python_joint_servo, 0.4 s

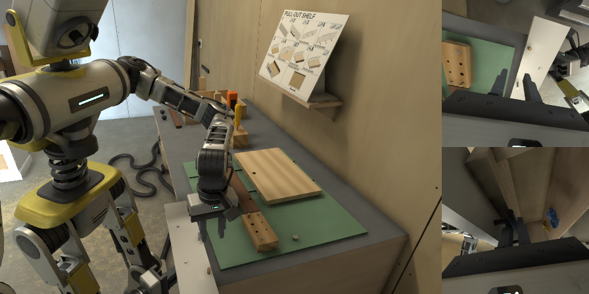R joints 43 35 -114 77 51 51 87, 353 -27 791, 36 93 0, 0 0 -100, 11. L joints 66 13 -79 90 67 -95 23, 421 0 912, 1 0 -100, -77 -63 -1, 34. Torso joints 465. Base. Camera 615 -460 1431, -32 82 -48, 93 37 2
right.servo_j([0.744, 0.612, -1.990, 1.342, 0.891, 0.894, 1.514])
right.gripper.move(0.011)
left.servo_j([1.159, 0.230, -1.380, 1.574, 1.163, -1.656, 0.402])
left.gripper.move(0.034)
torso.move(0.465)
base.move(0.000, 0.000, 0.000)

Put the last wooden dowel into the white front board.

right.servo_j([0.744, 0.612, -1.990, 1.341, 0.890, 0.898, 1.516])
right.gripper.move(0.000)
left.servo_j([1.139, 0.538, -1.321, 1.684, 1.206, -1.632, 0.205])
